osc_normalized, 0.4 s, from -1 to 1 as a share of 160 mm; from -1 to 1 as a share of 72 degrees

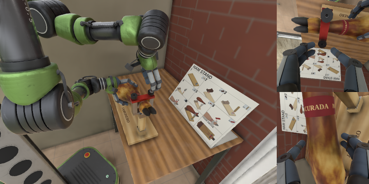R 393 -193 196, 58 -52 -63, -69 9 -72, 96, tips 0 -57 146, 12 55 147, -12 56 147. L 362 -343 340, 14 -10 -98, 47 88 -2, 41, tips 0 30 145, 12 -28 147, -12 -29 146. Base. Camera -18 -585 646, 62 50 -61, 63 -78 0

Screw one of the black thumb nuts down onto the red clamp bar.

[0.027, -0.027, -0.033, 0.000, 0.000, 0.000, -0.22, 0.000, 0.062, 0.001, 0.000, -0.052, 0.000, 0.000, -0.055, -0.001, 0.000, 0.000, 0.000, 0.000, 0.000, 0.000, 0.35, 0.000, 0.000, 0.000, 0.000, 0.000, 0.000, 0.000, 0.000, 0.000, 0.000, 0.000, 0.000]
